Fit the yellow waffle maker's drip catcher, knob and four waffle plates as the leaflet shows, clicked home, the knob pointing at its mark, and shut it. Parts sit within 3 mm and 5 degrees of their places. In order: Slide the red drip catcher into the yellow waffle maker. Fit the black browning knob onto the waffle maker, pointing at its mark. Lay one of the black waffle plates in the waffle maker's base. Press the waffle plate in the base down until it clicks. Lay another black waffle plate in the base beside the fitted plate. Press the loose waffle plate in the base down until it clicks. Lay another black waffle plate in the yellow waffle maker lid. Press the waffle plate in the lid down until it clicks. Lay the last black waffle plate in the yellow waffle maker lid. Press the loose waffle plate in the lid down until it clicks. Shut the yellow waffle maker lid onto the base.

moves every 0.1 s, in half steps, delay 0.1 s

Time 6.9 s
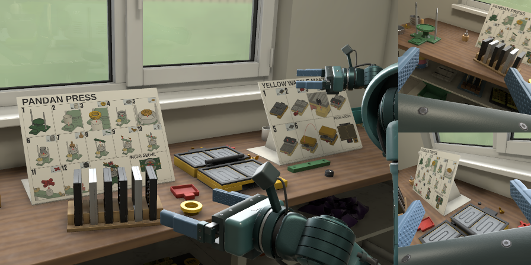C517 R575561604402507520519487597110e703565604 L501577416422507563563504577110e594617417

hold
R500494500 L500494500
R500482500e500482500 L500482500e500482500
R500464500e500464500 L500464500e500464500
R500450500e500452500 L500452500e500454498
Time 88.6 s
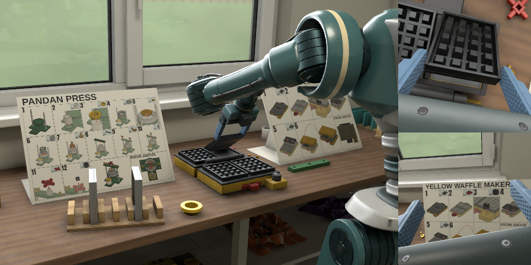C517 R643543629435507576575487565110e743547550 L528614627474587541584500554092e507562539

L509532487
L507532489498500498490
L505534490
L503532492
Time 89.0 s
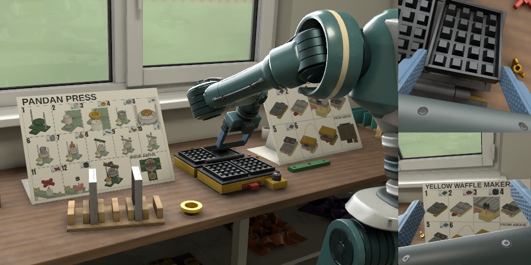C517 R643543629435507576575487565110e743547550 L530620625474587541584500554092e508564537

L502530496498500498490
L502528496498500498490
L502524498498500498490
L500522500
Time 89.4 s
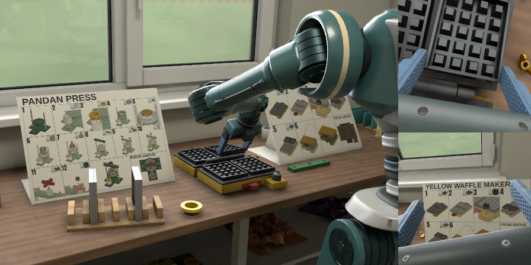C517 R643543629435507576575487565110e743547550 L531626623474587541584500554092e509566537

L500518500
L500516500
hold
hold
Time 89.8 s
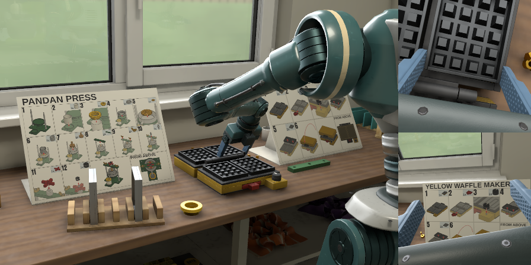C517 R643543629435507576575487565110e743547550 L531629623474587541584500554092e509568536

hold
L500500500500500500500
hold
hold
hold
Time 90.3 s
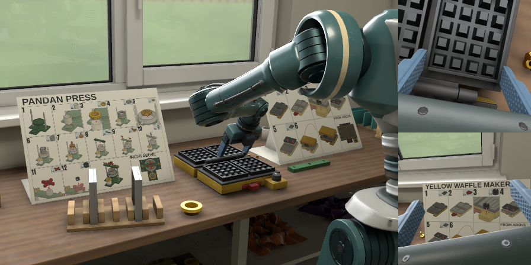C517 R643543629435507576575487565110e743547550 L531629623474587541584500554092e509568536

L500500500500500500500
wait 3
L500500500500500500510
L500500500500500500503
hold
L496502498498498500500
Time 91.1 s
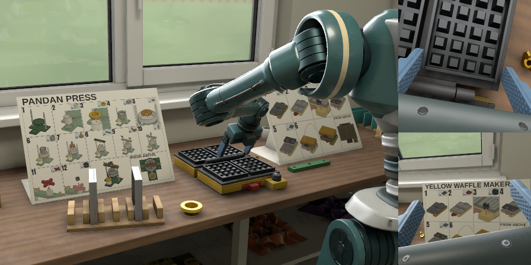C517 R643543629435507576575487565110e743547550 L531629623474587541584500554095e509568536

L500500500498500498500
L500494500
L498484500
L495472506
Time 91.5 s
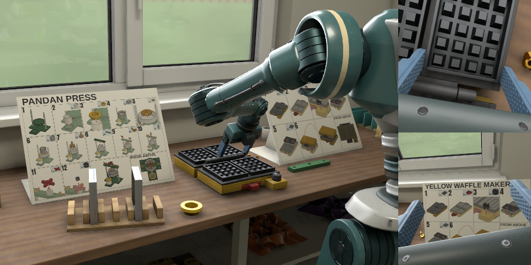C517 R643543629435507576575487565110e743547550 L531628623475588541584500554094e509568536

L489468517
L475474536
L468488547498502500481
L471502543
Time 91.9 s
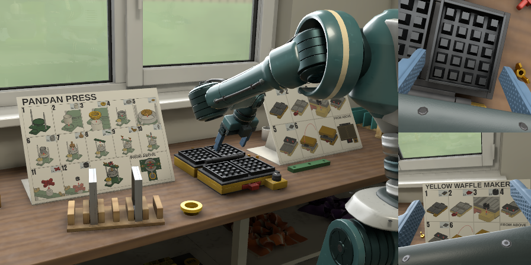C517 R643543629435507576575487565110e743547550 L527623628475588540584500554095e509565538

L482512528
L491518515
L496520504
L500524500
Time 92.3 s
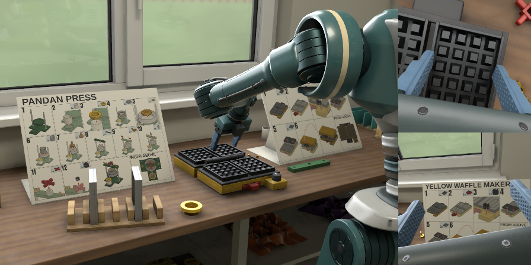C517 R643543629435507576575487565110e743547550 L524625634475588540585500553076e512564542

L500526498
L500534498
L500538498
L500538498
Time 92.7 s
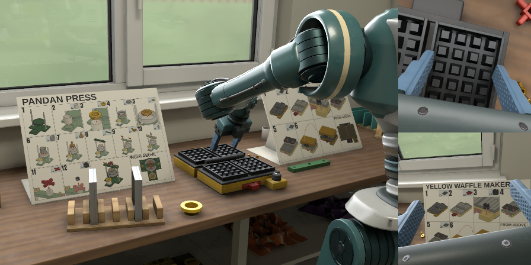C517 R643543629435507576575487565110e743547550 L524626634474587541585500553076e513565542

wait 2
L500512500
L496488502498500498516
L473466512496500496500
L446452527494500495500
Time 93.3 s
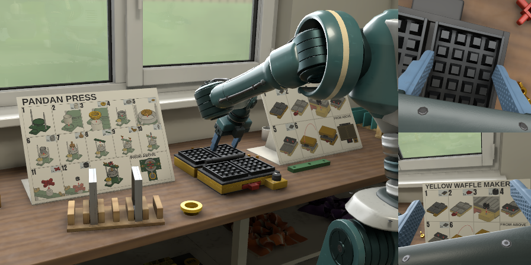C517 R643543629435507576575487565110e743547550 L524625634474588540585501553079e512565542

L423470537494500495500
L412496546494500495500
L427518536
L454524524
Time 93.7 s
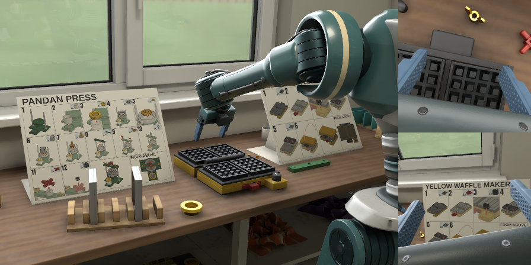C517 R643543629435507576575487565110e743547550 L509619641478591536585500553092e514559547

L479516510500500500500
L492506503
hold
hold
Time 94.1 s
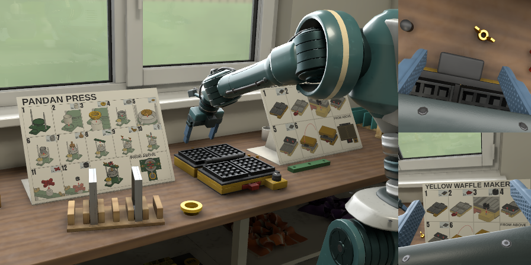C517 R643543629435507576575487565110e743547550 L503623644479591535585499553092e518559551

L500518500
L500536500498500502500
L500548500
L500546500
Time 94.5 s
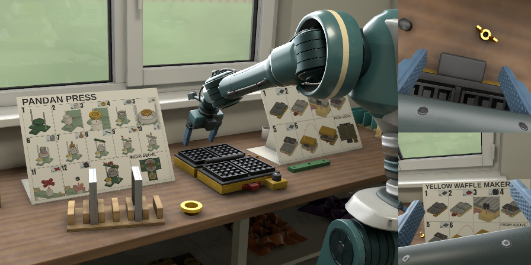C517 R643543629435507576575487565110e743547550 L502626644478591535585500553092e520560552

L500538500
L500524502
L500512500
L500504500
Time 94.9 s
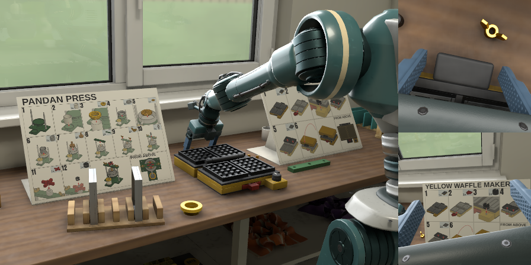C517 R643543629435507576575487565110e743547550 L502634644478591534585501553092e525562554

hold
L500500500500500500470
hold
hold
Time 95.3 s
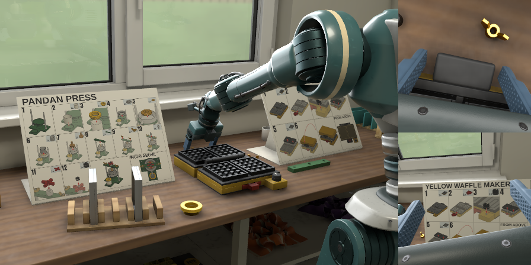C517 R643543629435507576575487565110e743547550 L502635644478591535585501553089e525562554

hold
hold
hold
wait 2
L498486502502500500500
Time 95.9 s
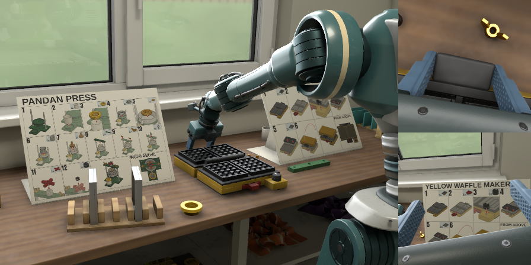C517 R643543629435507576575487565110e743547550 L502635644478591535585501553070e525562554

L498470502
L498444502
L500422500502502502500
L505406490
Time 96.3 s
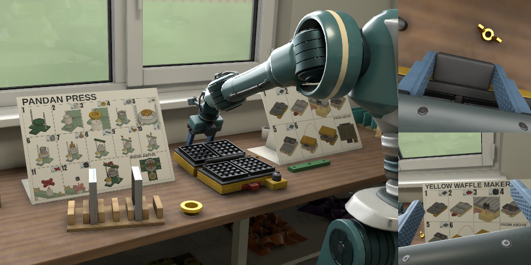C517 R643543629435508576575487565110e743547550 L502628645478590536585500553069e521561552

L512398481504500502500
L519396466504500502490
L526400456e444466459
L535406443496500496500
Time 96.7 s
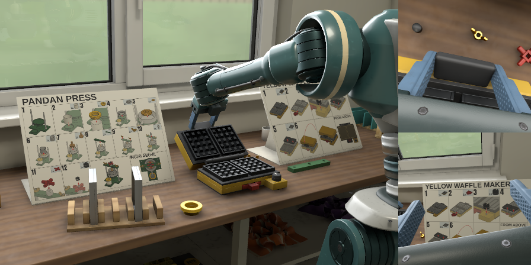C517 R643543630435507576575487565110e743547550 L505608640475588540585500553070e510557545

L540418432492502495500
L548428422489500493500
L553442415487502491500
L557456409485500491500
